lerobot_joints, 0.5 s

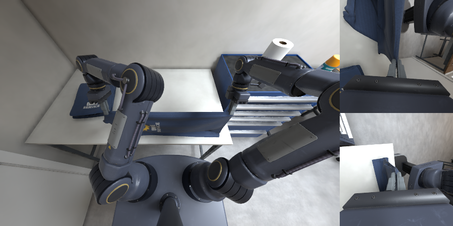R joints 24 19 22 95 -26 93 -82, 358 -310 1055, -41 0 -91, -91 0 41, 4. L joints -44 59 -99 95 -153 -94 37, 357 320 1056, -42 0 -91, -91 1 42, 3. Torso joints 536. Base. Head 0 57. Camera 42 -1 1536, 54 0 -84, 0 -100 0
{"right_j1.pos": 24.1, "right_j2.pos": 19.0, "right_j3.pos": 22.5, "right_j4.pos": 95.3, "right_j5.pos": -25.6, "right_j6.pos": 92.9, "right_j7.pos": -82.3, "right_grip.pos": 4, "left_j1.pos": -44.0, "left_j2.pos": 58.7, "left_j3.pos": -98.8, "left_j4.pos": 94.6, "left_j5.pos": -153.4, "left_j6.pos": -93.5, "left_j7.pos": 37.1, "left_grip.pos": 3, "t1.pos": 535.7, "forward.pos": 0.0, "left.pos": 0.0, "turn_left.pos": 0.0, "pan.pos": 0.0, "tilt.pos": 57.3}

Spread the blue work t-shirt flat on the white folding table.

{"right_j1.pos": 21.3, "right_j2.pos": 32.6, "right_j3.pos": 20.9, "right_j4.pos": 83.8, "right_j5.pos": -29.5, "right_j6.pos": 92.3, "right_j7.pos": -80.7, "right_grip.pos": 0, "left_j1.pos": -34.0, "left_j2.pos": 64.6, "left_j3.pos": -90.1, "left_j4.pos": 83.0, "left_j5.pos": -146.8, "left_j6.pos": -94.4, "left_j7.pos": 42.2, "left_grip.pos": 0, "t1.pos": 535.8, "forward.pos": -0.2, "left.pos": 0.1, "turn_left.pos": 0.0, "pan.pos": 0.0, "tilt.pos": 57.2}
